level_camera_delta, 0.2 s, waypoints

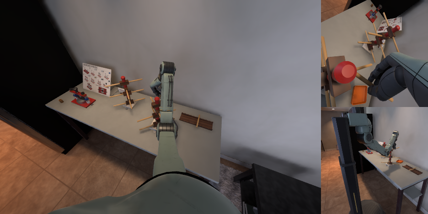R -3 518 639, 29 95 12, -81 18 57, 7, tips 19 39 149, 31 64 150, 8 65 150, -13 51 67. Base. Head 23 46. Camera 798, 0 72 70, 100 0 0

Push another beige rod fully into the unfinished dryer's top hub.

R445485483508511505493t501512497i498493498m499495498r500500500 B500500500
